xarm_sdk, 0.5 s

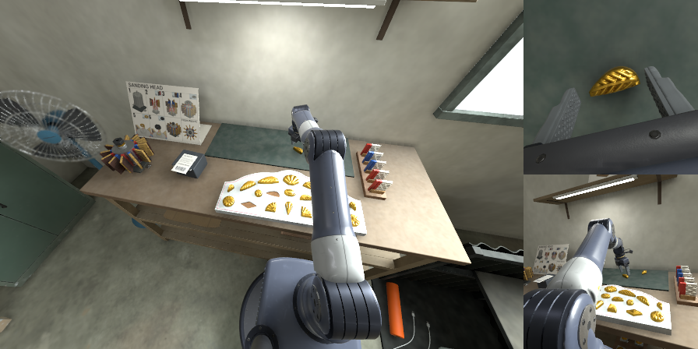R 751 106 50, 17 -12 -98, -58 -81 0, 72. Base. Camera 16 169 707, 60 12 -79, 19 -98 0
arm.set_servo_cartesian([750.6, 105.6, 50.0, -179.8, -12.0, -35.6])
arm.set_gripper_position(557)
base.move(0.0, 0.0, 0.0)

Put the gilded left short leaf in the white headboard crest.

arm.set_servo_cartesian([750.5, 105.9, 30.8, -179.9, -12.0, -35.7])
arm.set_gripper_position(503)
